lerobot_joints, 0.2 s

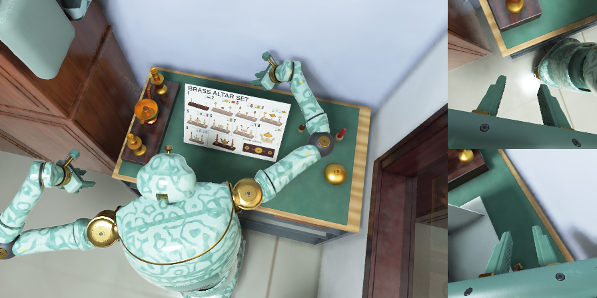R joints 118 75 -92 86 -86 77 -60, 617 -412 203, 45 46 -76, 72 -69 0, 31. L joints 135 90 -73 140 -95 123 -45, 331 298 268, 14 -26 -95, -88 -48 0, 47. Torso joints 158. Base. Camera -107 -131 1444, 34 -6 -94, -23 -97 -2
{"right_j1.pos": 118.3, "right_j2.pos": 74.9, "right_j3.pos": -92.1, "right_j4.pos": 86.0, "right_j5.pos": -85.6, "right_j6.pos": 77.1, "right_j7.pos": -60.3, "right_grip.pos": 28, "left_j1.pos": 134.7, "left_j2.pos": 90.3, "left_j3.pos": -72.8, "left_j4.pos": 139.9, "left_j5.pos": -95.5, "left_j6.pos": 123.0, "left_j7.pos": -45.0, "left_grip.pos": 43, "t1.pos": 157.5, "forward.pos": 0.0, "left.pos": 0.0, "turn_left.pos": 0.0}

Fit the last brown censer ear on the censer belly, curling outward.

{"right_j1.pos": 113.8, "right_j2.pos": 78.3, "right_j3.pos": -92.4, "right_j4.pos": 80.8, "right_j5.pos": -79.0, "right_j6.pos": 80.4, "right_j7.pos": -79.2, "right_grip.pos": 28, "left_j1.pos": 134.7, "left_j2.pos": 90.2, "left_j3.pos": -72.8, "left_j4.pos": 140.0, "left_j5.pos": -95.5, "left_j6.pos": 123.0, "left_j7.pos": -45.0, "left_grip.pos": 43, "t1.pos": 157.6, "forward.pos": -0.1, "left.pos": 0.0, "turn_left.pos": 0.0}
